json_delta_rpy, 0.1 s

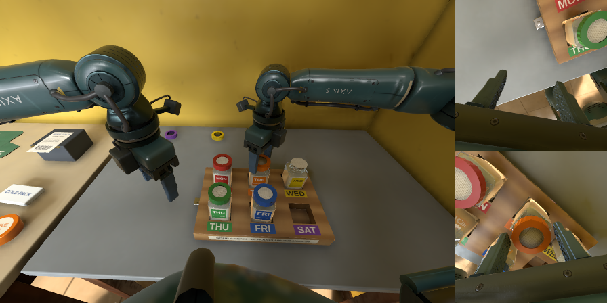R 430 -145 119, -1 -1 -100, 68 -73 0, 65. L 346 97 168, 1 0 -100, -72 -69 -1, 70. Base. Head -8 41. Camera 113 -11 444, 75 -10 -66, -13 -99 0

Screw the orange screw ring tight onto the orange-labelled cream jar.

{"right": {"position": {"x": -0.4, "y": 0.2, "z": 0.0}, "rotation": {"roll": -0.1, "pitch": -0.2, "yaw": 11.2}}}
